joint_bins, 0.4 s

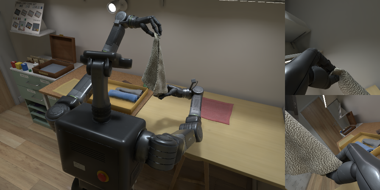R joints 68 11 -23 45 116 -99 -3, 542 -45 980, -79 59 -17, 56 81 18, 0, tips 14 36 125, 20 51 126, 4 49 126, -13 47 122, -28 49 109. L joints 108 4 -18 42 109 -87 -35, 535 -18 1331, -14 -76 -64, 0 65 -76, 0, tips 16 -37 125, 21 -51 126, 4 -48 124, -12 -47 122, -28 -49 109. Torso joints 207. Base. Camera -392 -356 1602, 77 35 -54, 41 -91 -1

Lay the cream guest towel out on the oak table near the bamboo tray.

120 148 137 164 119 144 137 0 128 128 128 128 128 128 128 127 127 128 128 128 128 128 128 122 135 118 140 131 137 134 0 128 128 128 128 128 128 128 128 128 128 128 128 128 128 128 128 128 128 128
